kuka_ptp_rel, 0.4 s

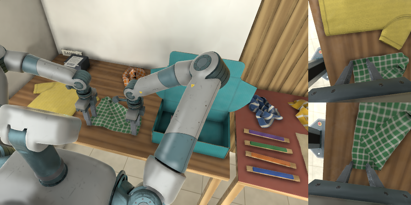R joints 124 18 -128 120 -70 54 -6, 487 -72 13, 1 0 -100, 100 0 1, 50. L joints 112 38 -114 125 99 -73 -8, 485 169 13, 0 0 -100, 100 0 0, 50. Torso joints 530. Base. Camera -126 -287 840, 70 15 -70, 24 -97 3

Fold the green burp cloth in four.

R: PTP_REL {A1 0.13, A2 0.25, A3 0.27, A4 -0.31, A5 0.66, A6 0.38, A7 -0.26}
R: GRIP(50.1)
L: PTP_REL {A1 0.24, A2 0.08, A3 0.18, A4 0.05, A5 0.20, A6 -0.14, A7 -0.03}
L: GRIP(50.1)
